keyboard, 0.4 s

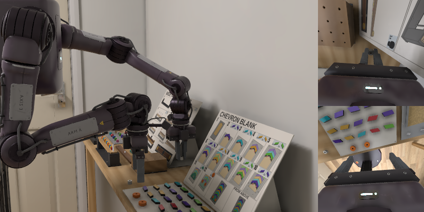R -68 407 1185, 0 100 0, 17 0 -99, 110. L 84 473 1561, 1 100 0, 94 -1 33, 14. Base. Camera 531, 0 17 99, 100 1 0

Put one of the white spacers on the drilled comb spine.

L> a76 r36 w6 x14
